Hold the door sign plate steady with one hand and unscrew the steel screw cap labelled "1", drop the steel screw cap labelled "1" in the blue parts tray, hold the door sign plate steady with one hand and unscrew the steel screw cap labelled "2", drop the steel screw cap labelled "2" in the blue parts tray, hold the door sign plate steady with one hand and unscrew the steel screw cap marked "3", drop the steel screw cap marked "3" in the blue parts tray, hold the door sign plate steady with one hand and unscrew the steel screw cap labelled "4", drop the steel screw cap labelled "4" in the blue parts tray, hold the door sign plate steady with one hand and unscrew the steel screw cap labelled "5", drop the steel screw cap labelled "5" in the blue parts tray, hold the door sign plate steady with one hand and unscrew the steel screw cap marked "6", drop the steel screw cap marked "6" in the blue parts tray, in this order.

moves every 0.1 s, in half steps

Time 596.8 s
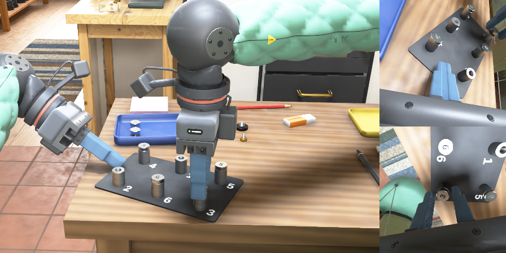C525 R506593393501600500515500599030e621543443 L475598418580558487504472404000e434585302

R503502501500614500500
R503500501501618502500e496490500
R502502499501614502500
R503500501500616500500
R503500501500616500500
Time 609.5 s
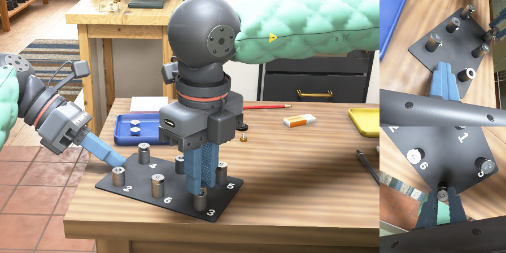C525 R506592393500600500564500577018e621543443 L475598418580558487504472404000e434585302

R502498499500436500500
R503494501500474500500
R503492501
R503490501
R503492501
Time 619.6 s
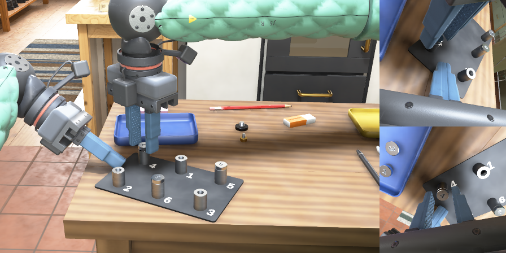C525 R482593425500600500568500426030e608541443 L475598418580558487504472404000e434585302

R503500501500616500500e494494501
R503502501500614500500
R503502501501616502500
R502502499501614502500
R502500499500616500500e496496500
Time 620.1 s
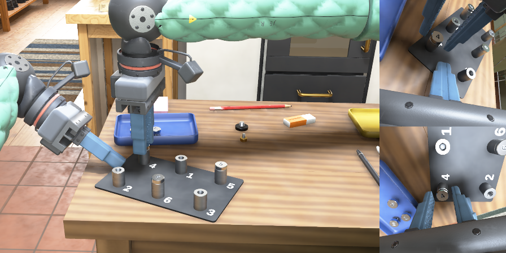C525 R482593425500600501471500404030e608541443 L475598418580558487504472404000e434585302

R502500499498614501500
R503500501500614500500
R503502501500614500500
R502502499500614500500e493500499
R503502501500614500500
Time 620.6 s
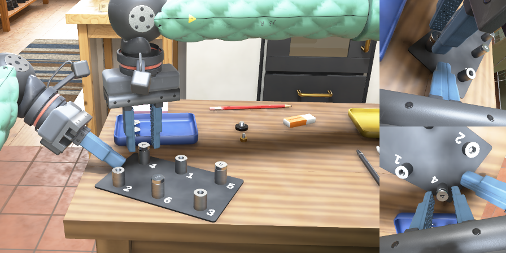C525 R482593425500600500403500476030e607541443 L475598418580558486504472404000e434585302

R503500501500614500500
R503502501500614500500e496496500
R502502499500614500500
R502500499500616500500
R502500499500608500500
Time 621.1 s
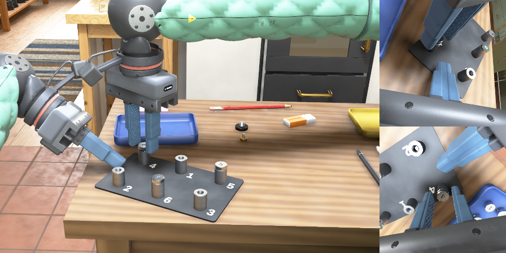C525 R482593425500600500429500571030e607541443 L475598418580558487504472404000e434585302

R503502501500570500500
hold
hold
hold
R503500501500500500470
hold
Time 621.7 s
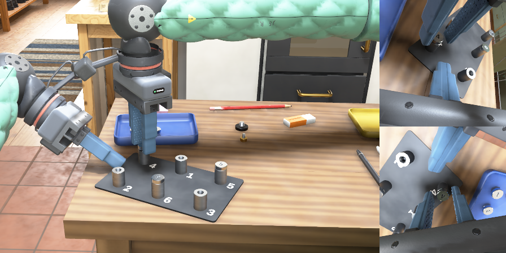C525 R482593425500600500446500584026e607542443 L475598418580558487504472404000e434585302

hold
hold
hold
hold
R502502499501476502500
R502502499501430502500e493494499
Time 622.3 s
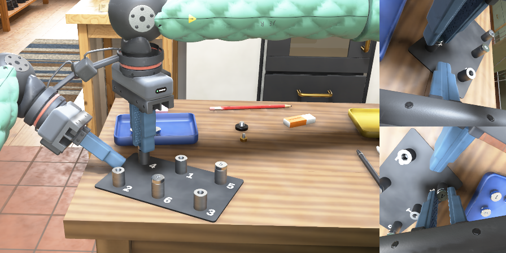C525 R482593425500600500435500576018e607542443 L475598418580558486504472404000e434585302

R502502499500398500500
R502502499500388500500
R502502499500386500500
R503502501500384500500e496494500
R503502501500384500500
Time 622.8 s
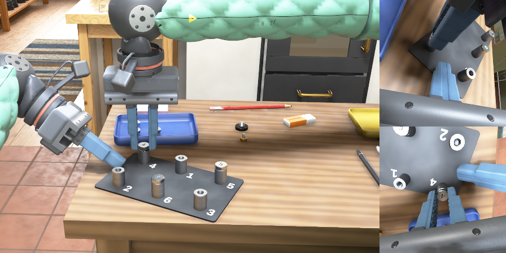C525 R483593425500600500401500485018e607541443 L475598418580558487504472404000e434585302

R502502499500384500500
R502500499500386500500
R502500499500386500500
R502500499500382500500e494494501
R502500499500386500500
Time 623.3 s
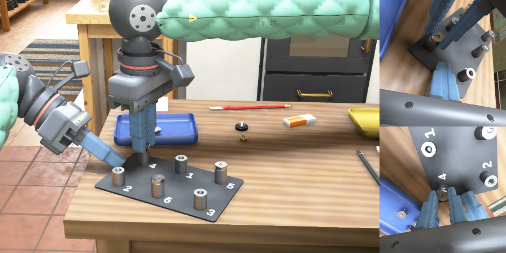C525 R483593425500600500454500411018e608541443 L475598418580558486504472404000e434585302

R502500499500386500500
R502500499500386500500
R502500499500384500500
R502500499500382500500e494494501
R502500499500384500500
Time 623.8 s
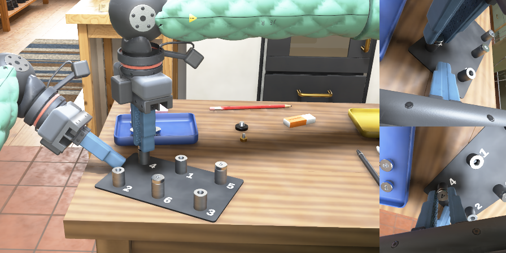C525 R483593425500600500553500415018e608541443 L475598418580558486504472404000e434585302

R502500499500384500500
R502500499500384500500
R502500499500384500500
R502500499500384500500e494494501
R502500499500384500500
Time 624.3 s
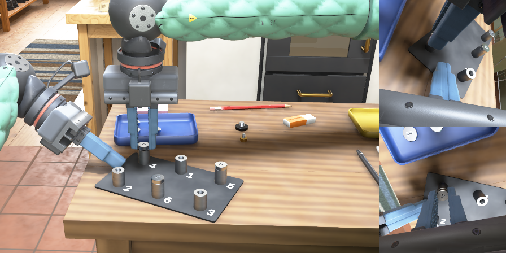C525 R482593425500600501599500514018e608541443 L475598418580558486504472404000e434585302

R502500499500382500500
R502500499500384500500
R502500499500384500500
R502500499500386500500e494494501
R502500499500408500515
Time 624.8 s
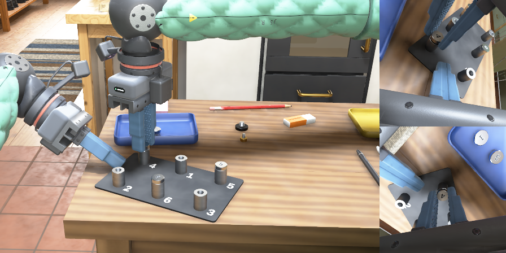C525 R482593425499600500540500592018e608541443 L475598418580558486504472404000e434585302

R502500499500454500512
hold
hold
R503502501500526500500
R503502501500570500500
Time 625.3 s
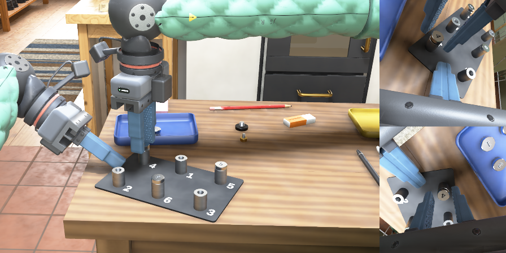C525 R482593425500600500540500592030e608541443 L475598418580558487504472404000e434585302

R503502501500602500500
R503502501500616500500e494496501
R503502501500616500500
R503500501500616500500
R502502499498616501500
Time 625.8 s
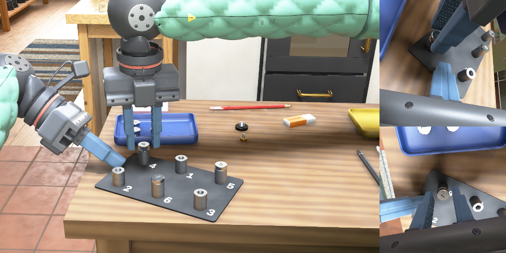C525 R482593425500600500599500514030e607541443 L475598418580558487504472404000e434585302

R502502499501616502500
R503502501500618500500e496496500
R503500501500616500500
R503500501500616500500
R502502499500614500500
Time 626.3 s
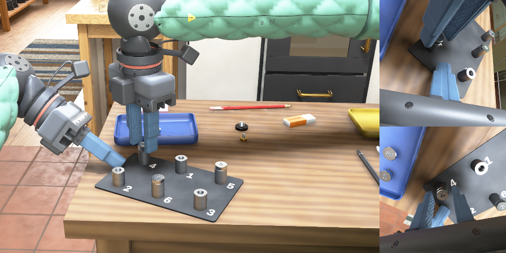C525 R482593425500600500561500421030e607541443 L475598418580558487504472404000e434585302

R503502501501614502500e496496500
R503500501501616502500
R503500501500616500500
R502502499500614500500
R502502499500616500500e496496500
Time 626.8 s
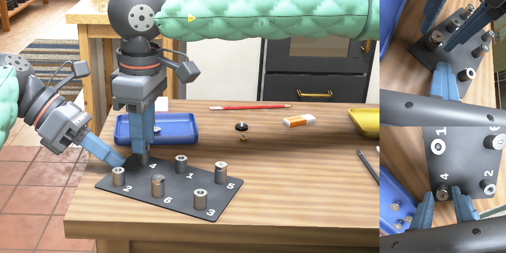C525 R482593425500600500473500404030e607541443 L475598418580558487504472404000e434585302

R503500501500616500500
R503500501500614500500
R502502499500614500500
R502502499501616502500e496496500
R503500501501616502500
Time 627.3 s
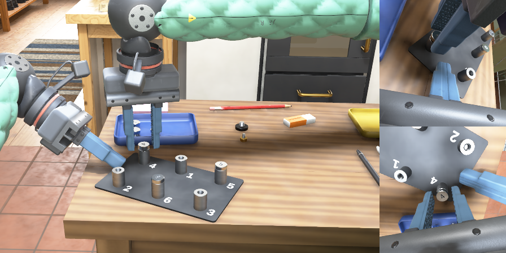C525 R482593425500600500401500485030e607541443 L475598418580558486504472404000e434585302

R503500501500614500500
R502502499500616500500
R502502499500616500500e494496501
R503502501500614500500
R503500501498592501500
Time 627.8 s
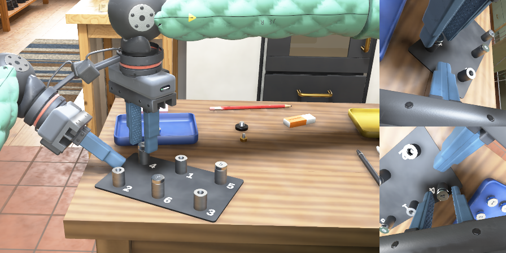C525 R482593425500600500437500577030e607541443 L475598418580558487504472404000e434585302

R503502501498544501500
R503500501500514500500
hold
hold
hold
R504504500
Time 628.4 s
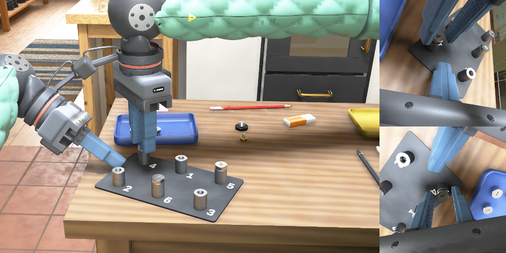C525 R482593425500600500446500584030e607541443 L475598418580558487504472404000e434585302

R504506500500500500470
hold
hold
hold
R503500501500492500500
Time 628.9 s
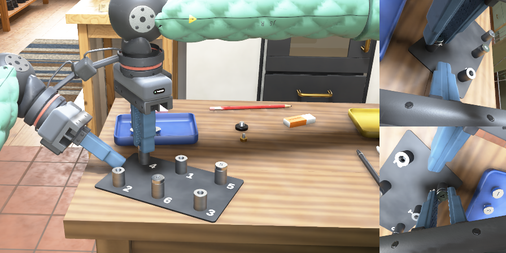C525 R483593425500600500446500584018e608541443 L475598418580558486504472404000e434585302

R503500501500452500500
R503500501500410500500
R502500499500388500500e496494500
R502500499500386500500
R502500499500384500500
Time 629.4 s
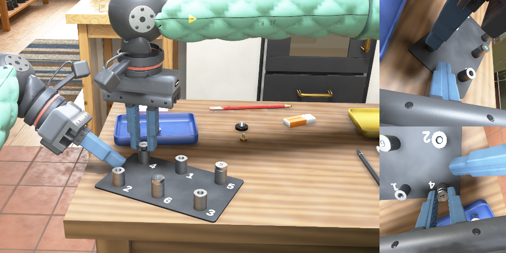C525 R483593425500600500401500516018e608541443 L475598418580558486504472404000e434585302

R502500499500386500500
R503500501500386500500e496494500
R503500501500384500500
R503500501500386500500
R503500501500382500500
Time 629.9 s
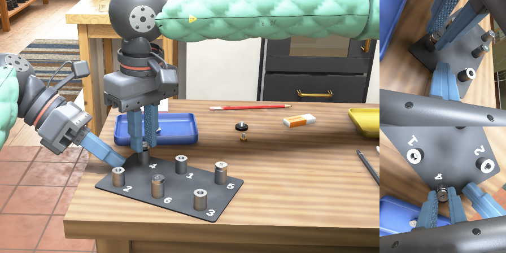C525 R483593425500600500428500430018e608541443 L475598418580558486504472404000e434585302

R503500501500382500500
R503500501500382500500e494494501
R503500501500386500500
R503500501500384500500
R503500501500384500500
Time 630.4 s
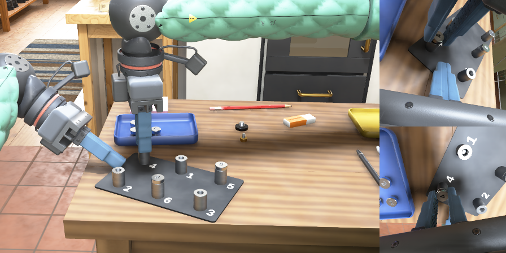C525 R483593425500600500535500406018e608541443 L475598418580558487504472404000e434585302

R503500501500384500500e494494501
R503500501500386500500
R503500501500386500500
R503500501501384502500
R503500501501382502500
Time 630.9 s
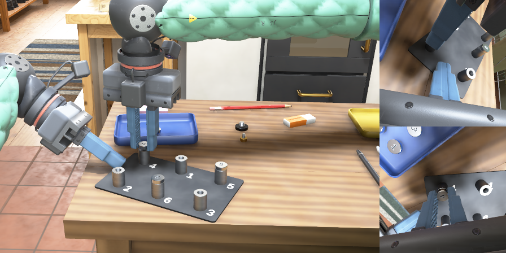C525 R483593425500600500599500483018e608541443 L475598418580558486504472404000e434585302

R503500501500384500500e494492501
R503500501500386500500
R503500501500386500500
R503500501500384500500
R503500501500384500500
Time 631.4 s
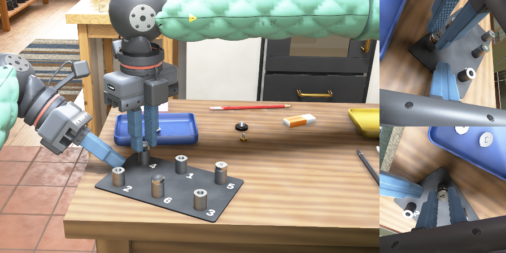C525 R483593425500600500565500576018e608541443 L475598418580558486504472404000e434585302

R503500501501392502514e494492501
R503500501501430502512
R503500501500472500500
R502502499
R502502499500508500500
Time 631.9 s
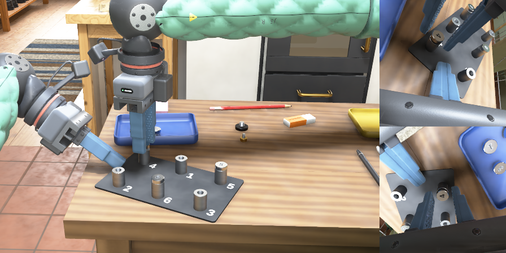C525 R483593425500600500528500596030e608540443 L475598418580558486504472404000e434585302

R502502499500546500500
R503502501500588500500
R503502501500610500500
R503502501500616500500
R502500499500618500500e494494501
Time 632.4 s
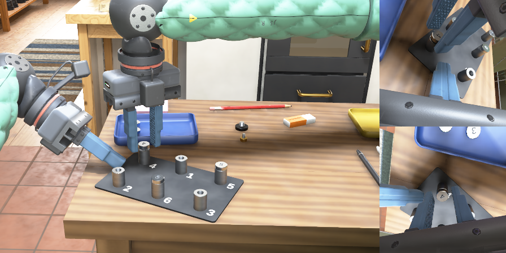C525 R483593425500600500590500543030e608541443 L475598418580558486504472404000e434585302

R502500499500616500500
R502500499500616500500
R503502501500616500500
R503502501500616500500
R503502501500616500500e496494500
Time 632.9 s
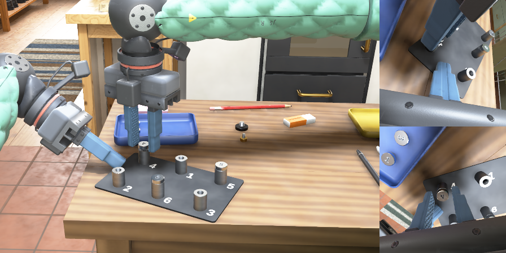C525 R483593425500600500583500444030e608541443 L475598418580558486504472404000e434585302

R503502501501614502500
R503500501501616502500
R502502499500616500500
R502500499500614500500
R502500499500616500500e496494500
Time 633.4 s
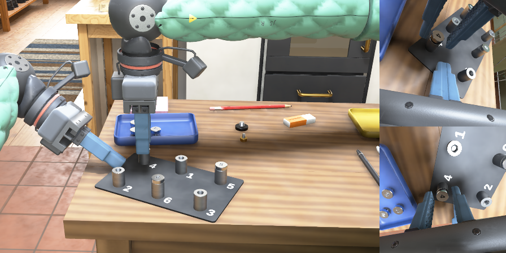C525 R483593425500600500493500400030e608541443 L475598418580558486504472404000e434585302

R503500501500614500500
R503500501500614500500
R502502499500614500500
R503502501500618500500e494496501
R503502501500616500500
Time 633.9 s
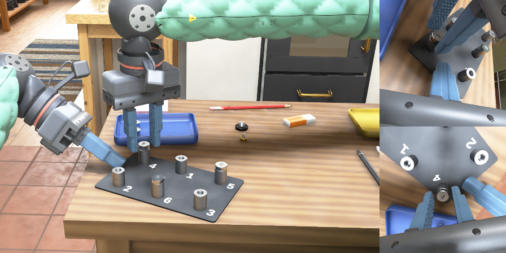C525 R483593425500600500410500456030e608541443 L475598418580558486504472404000e434585302

R503500501500614500500
R502502499500614500500
R502502499500616500500
R503502501500616500500e494494501
R503500501500618500500
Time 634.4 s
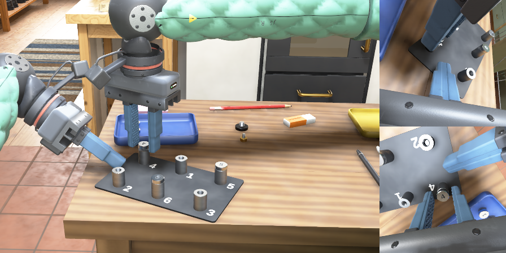C525 R483593425500600500417500556030e608541443 L475598418580558486504472404000e434585302

R503500501500606500500
R502502499500568500500
hold
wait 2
R503502501500500500471
hold
